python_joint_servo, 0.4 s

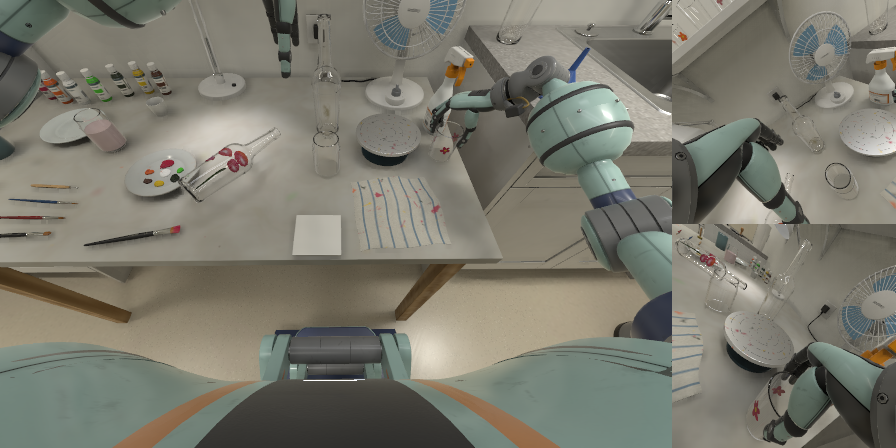R joints 52 37 -29 67 74 -71 -39, 679 -301 75, 7 9 -99, 69 72 11, 65, tips 15 4 125, 21 83 126, 4 85 125, -12 80 122. L joints 95 27 -70 97 61 -97 64, 596 76 301, 0 0 -100, -100 0 0, 96, tips 15 12 123, 21 -106 124, 4 -106 125, -13 -107 122. Torso joints 309. Camera 118 -1 491, 55 0 -83, -1 -100 0
right.servo_j([0.914, 0.642, -0.515, 1.176, 1.298, -1.245, -0.675])
right.gripper.move(0.065)
right.move_thumb(0.015, 0.004, 0.125)
right.move_index(0.021, 0.083, 0.126)
right.move_middle(0.004, 0.085, 0.125)
right.move_ring(-0.012, 0.080, 0.122)
left.servo_j([1.654, 0.474, -1.226, 1.701, 1.073, -1.684, 1.109])
left.gripper.move(0.096)
left.move_thumb(0.015, 0.012, 0.123)
left.move_index(0.021, -0.106, 0.124)
left.move_middle(0.004, -0.106, 0.125)
left.move_ring(-0.013, -0.107, 0.122)
torso.move(0.309)

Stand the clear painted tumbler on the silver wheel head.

right.servo_j([0.926, 0.647, -0.515, 1.194, 1.292, -1.260, -0.645])
right.gripper.move(0.048)
right.move_thumb(0.015, 0.023, 0.124)
right.move_index(0.021, 0.072, 0.124)
right.move_middle(0.004, 0.078, 0.124)
right.move_ring(-0.012, 0.077, 0.122)
left.servo_j([1.654, 0.475, -1.226, 1.703, 1.073, -1.685, 1.110])
